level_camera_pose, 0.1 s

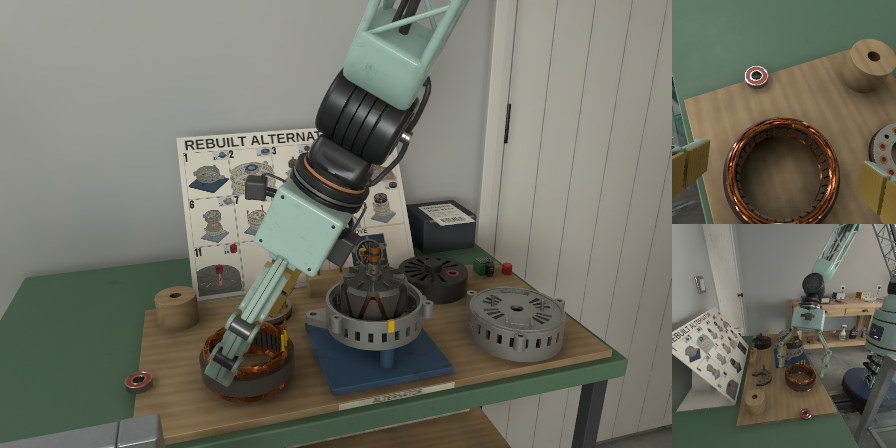R -125 396 620, -46 88 11, 25 1 97, 152. Camera 470, -1 36 93, 100 2 0
R469599405454588511525501597152

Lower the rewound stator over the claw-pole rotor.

R469603405454588512525500597152
